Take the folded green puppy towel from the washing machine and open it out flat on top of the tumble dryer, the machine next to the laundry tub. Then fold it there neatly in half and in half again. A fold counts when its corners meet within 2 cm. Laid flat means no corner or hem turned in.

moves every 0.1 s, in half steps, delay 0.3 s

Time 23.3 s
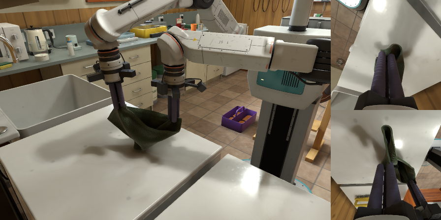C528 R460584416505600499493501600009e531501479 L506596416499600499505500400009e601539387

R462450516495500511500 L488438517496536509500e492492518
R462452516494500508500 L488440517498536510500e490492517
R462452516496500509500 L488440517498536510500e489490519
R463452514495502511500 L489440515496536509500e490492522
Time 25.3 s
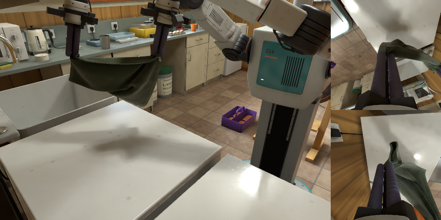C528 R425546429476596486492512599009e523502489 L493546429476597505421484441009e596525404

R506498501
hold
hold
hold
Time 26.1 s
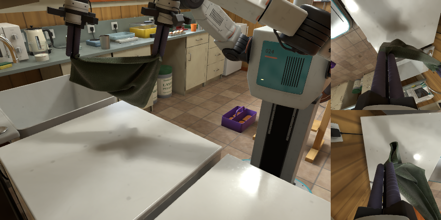C528 R425546429476596486492512599009e524502489 L494546429476597505421484441009e596525404

R551582455511480485500 L530566459496500479500e493536490
R554582452511478485500 L530568457496500480500
R553582451510478487500 L531566455495500482500
R552578449508480493500 L535564452497502488500
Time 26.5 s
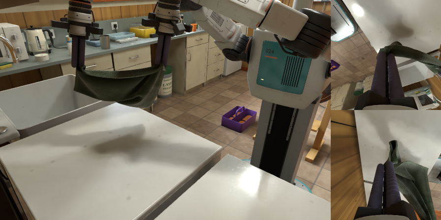C528 R431556424483598489483508598009e524504485 L497554424485599503420490441009e596527401

R552578447504480495500 L535562448500504491500e513542456
R552574442503482497500 L534562443500504496500e519552449
R549574439503482499500 L533560442499504497500e526552448
R548574438501482498500 L534560443500506500500
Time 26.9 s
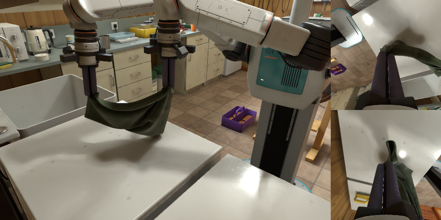C528 R441575412493600495468502595009e524511477 L503570414498600500419498442009e597535394

R547574440501482498500 L534560443500506500500
R547574440500482500500 L533560440500504500500
R547572440500482500500 L533558442500504500500e531552461
R543564449501484498500 L529552450500504500500e524554471
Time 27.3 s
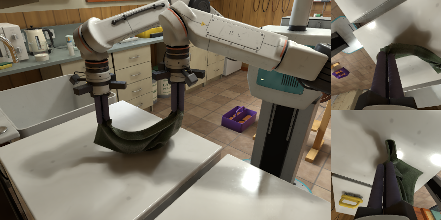C528 R452593399496600497455501589009e526517469 L510584401500600500417500445009e603545381

R534552458501488498540 L524542461498504499500
R521528479498494499540 L514522478
R509504495497498501540
R504496506499500502532 L503496503500500500500
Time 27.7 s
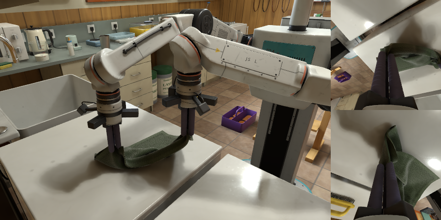C528 R461609385497600498443500582009e528528460 L516597388500600500415500447009e611556371

R503496503500500500500
hold
hold
hold
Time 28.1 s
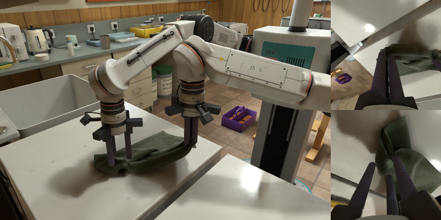C528 R463613382497600497441501581049e529531458 L518600385500600500414500448009e613558370

R503494508500498500500 L504496502
R504470521500496500500
R503442537501492498500
R503420552503488499500
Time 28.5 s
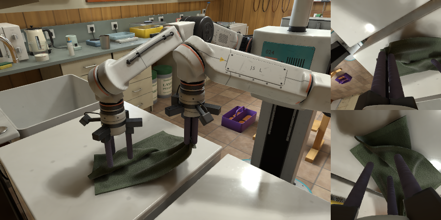C528 R463613382498600497441501581058e528531458 L518601385500600500414500448009e613558370

R507416562503486497504
R518434567503488497500
R526460569503490499500
R532478569503492499508
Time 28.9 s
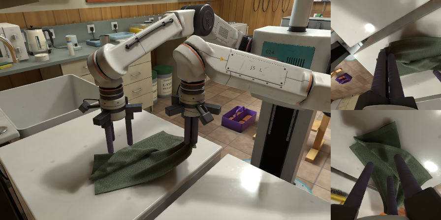C528 R463602389498600498436500577058e529520463 L518600385500600500414500448009e613558370

R541494569503494499500 L502498501
R546506569501494498506
R549508572501494498500
R553510581502494501500
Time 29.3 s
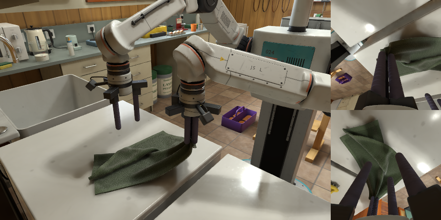C528 R468592404499600499430500572067e534503475 L518600385500600500414500448009e613558370

R559512588502494501505
R562512592501494498500
R556510585501494498503
R547510572501494498500
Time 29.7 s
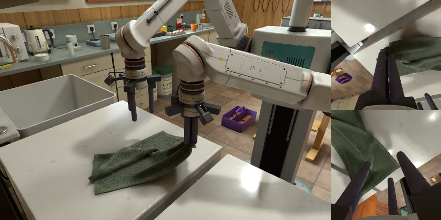C528 R478595420499600500427500568073e541489486 L518601385500600500414500448009e613558370

R535506549
R517502521502498501500
hold
R503498499
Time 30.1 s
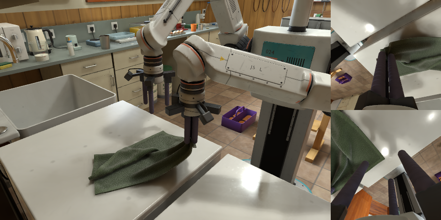C528 R490598439500600499424500565081e548480500 L518600385500600500414500448009e613558370

R502498501501500498500
hold
hold
hold
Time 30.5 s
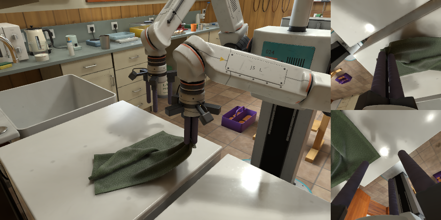C528 R492598441499600500423500564081e550479501 L518601385500600500414500448009e613558370

hold
R501496498
hold
hold
hold
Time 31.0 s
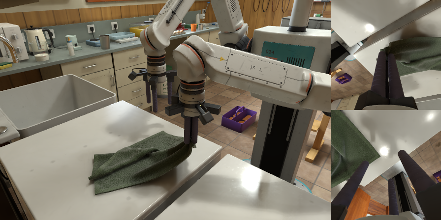C528 R492598441500600500423500564081e549479501 L518600385500600500414500448009e613558370

R503506493500500500497
R505518480500500500484
R507542455499498502500
R510564434499496502480
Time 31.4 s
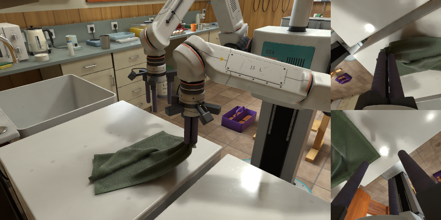C528 R492598441500600500423500564081e549479501 L518600385500600500414500448009e613558370

R512572435500496500500
R510568448500496500500
R508558473
R503544493
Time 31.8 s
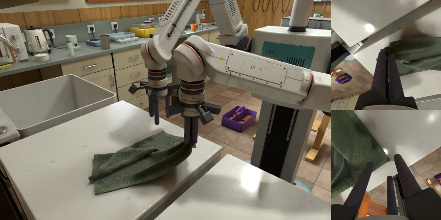C528 R493609430500600500422500562058e546484492 L518601385500600500414500448009e613558370

R501526503
R501514503499500502485
R501504498
R502500496500500500490
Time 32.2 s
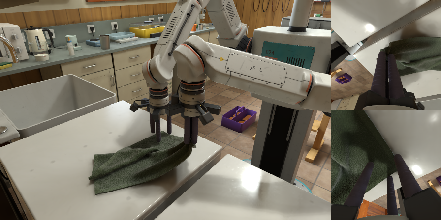C528 R494622425500600500421500561058e541492482 L518600385500600500414500448009e613558370

R503500497500500500490
R503500499500500500490
R503500499500500500490
R501500498500500500490
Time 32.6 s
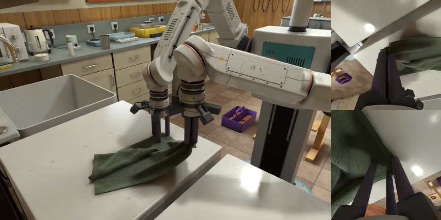C528 R494623424500600500421500561045e541493481 L518600385500600500414500448009e613558370

R501500498500500500490
R502500501500500500490
R504498502500500500490
R504498502500500500490
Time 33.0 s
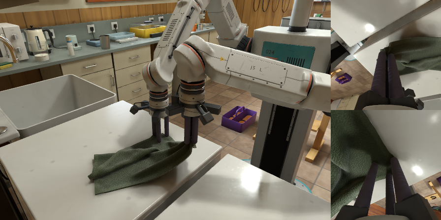C528 R494623423500600500421500561038e541493481 L518600385500600500414500448009e613558370

R502500501500500500490
R502500501500500500490
R501500503500500500492
R501500503500500500492
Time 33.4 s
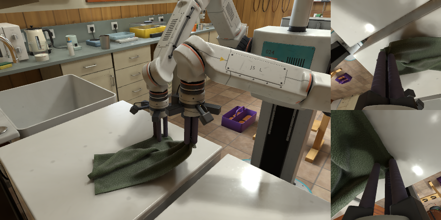C528 R494623423500600500421500561021e541493481 L518601385500600500414500448009e613558370

R503500503500500500491
R504500502500500500494
R501500503502500501495
R501500503502500501495
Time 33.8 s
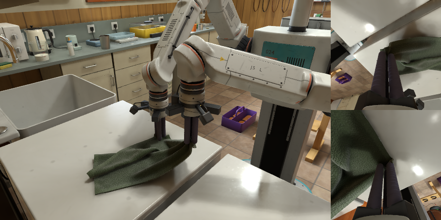C528 R494623423500600500421500562010e540493481 L518601385500600500414500448009e613558370

R501500503500500500495
R501496503 L503494499
R493470501 L496478500
R480438500 L489460500
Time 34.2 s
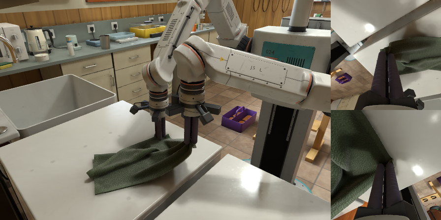C528 R494623423500600500421500562009e541493481 L518601385500600500414500448009e613558370

R472412498 L484444502e478472525
R470398498 L481436503e468468532
R469394497 L479434502
R467396496 L478434499499498502500
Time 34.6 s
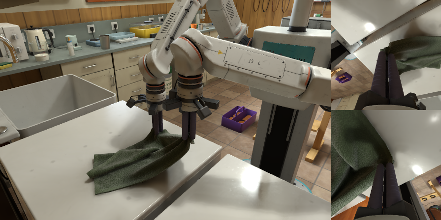C528 R491614423500600500421500562009e541491484 L516595385500600500414500448009e611555371

R461398493499498502500 L475436497499494506500
R458398490498496504500 L471432496502490510500e477470536
R454402486497496507500 L467430491502486516500e479476532
R449408481496494509500 L462430487502482521500
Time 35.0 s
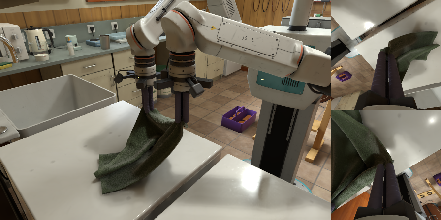C528 R483591422500600499421500561009e543486490 L510580385500600500415500447009e606545378

R445416480494492508500 L461434485503476523500
R444424479494492508500 L459436484504474526500
R444430479493492510500 L459440484503474528500
R446434478493492510500 L460442482503472528500
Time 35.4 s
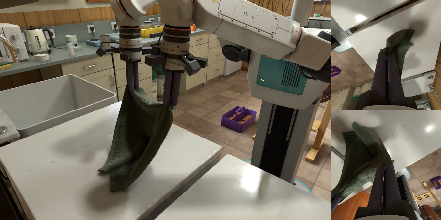C528 R471569419495600497418498558009e542486492 L502565382487599501423491437009e602538385

R449434477493492510500 L462444483503472528500e499490508
R449436477492492514500 L462446483502474529500
R451446473485494519500 L460452477499478530500
R454456471480496524500 L462458472498484534500
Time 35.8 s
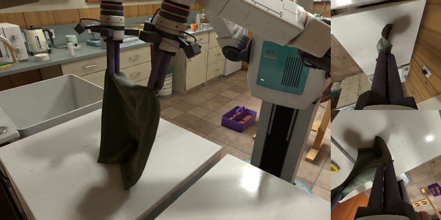C528 R458554414489599491415496553009e537490490 L492552379468595499441480422009e602532388

R461464469478498530500 L467468470496490533500
R468476468475498531500 L472480470495494531500
R474484471475498531500 L476486471494496528500e513530471
R475488473473500530500 L476490471492498527500
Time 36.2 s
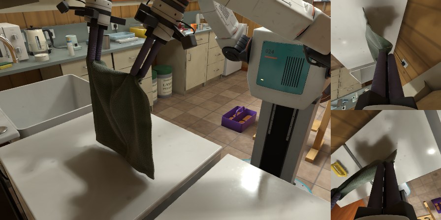C528 R446543408476595479414489550009e534493488 L482543373448585493459468415009e604530386

R474490471473500530500 L474492471491500525500
R473492468475500531500 L473492468492500523500
R471494467475500531500 L471494467493498521500
R472498465473500530500 L471496463494498519500
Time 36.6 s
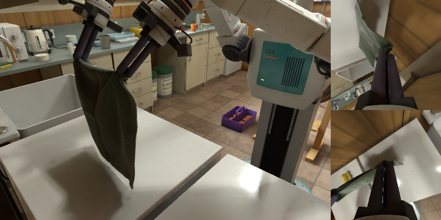C528 R439540401456582462417480553009e539487493 L475540367432572488469456416009e608535379

R469500462473500530500 L469500462493498516500e482520510
R467502461473500530500 L467502461492498512500e471516524
R470502465477500527500 L469502466493496510500
R477502474481500522500 L477500474494496508500
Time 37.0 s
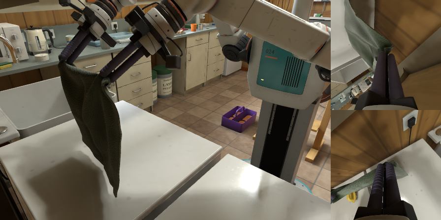C528 R432540393440561449423472557009e542485493 L468540359422561484477448418009e609538378

R489498486488500512500 L491498487
L502496496
R506496501
hold
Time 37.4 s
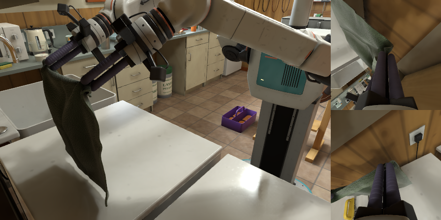C528 R425541386431542441428468562009e542488488 L461541352419555479482443420009e604539382

hold
hold
R502498501
hold
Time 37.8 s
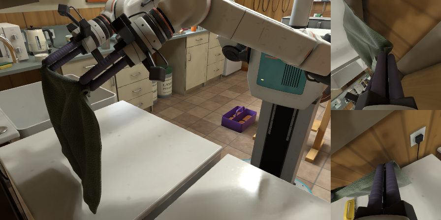C528 R425540386431541440428468562009e542488487 L461540351419555479482443420009e603539383

hold
hold
hold
hold
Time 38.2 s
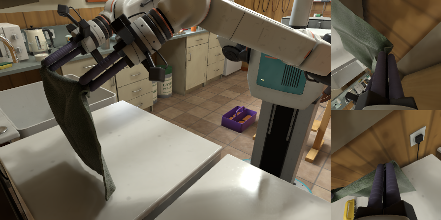C528 R425541386431541440428468562009e542488487 L460541351419555479482443420009e603539383

hold
hold
hold
hold
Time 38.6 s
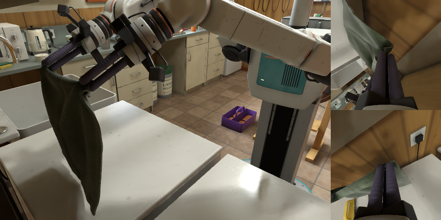C528 R425541386431541440428468562009e542488487 L460541351419555479482443420009e603539383

hold
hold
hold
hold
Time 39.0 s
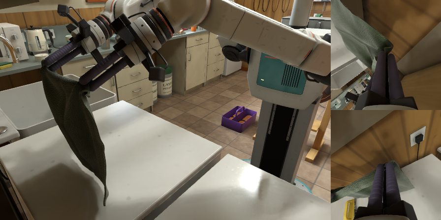C528 R425541386431541440428468562009e542488487 L460541351419555479482443420009e603539383

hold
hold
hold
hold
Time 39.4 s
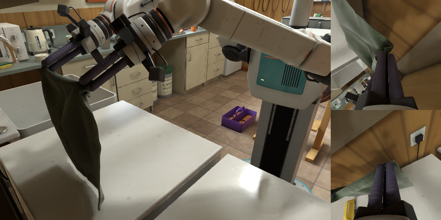C528 R425541386431541440428468562009e542488487 L460541351419555479482443420009e603539383

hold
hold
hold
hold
